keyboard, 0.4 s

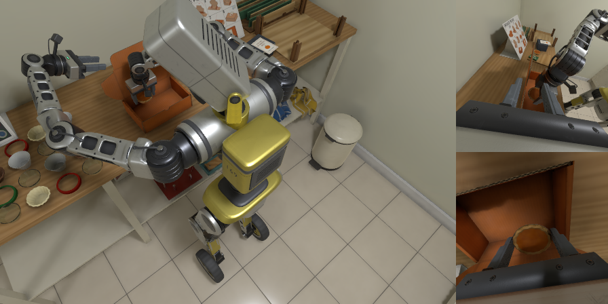R -339 911 874, -13 98 16, -76 0 -64, 73. L -453 714 846, 69 42 59, 65 0 -76, 40. Base. Camera 1007, 1 84 55, 100 -2 0

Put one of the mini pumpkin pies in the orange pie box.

R> a7 f60 w4 x1
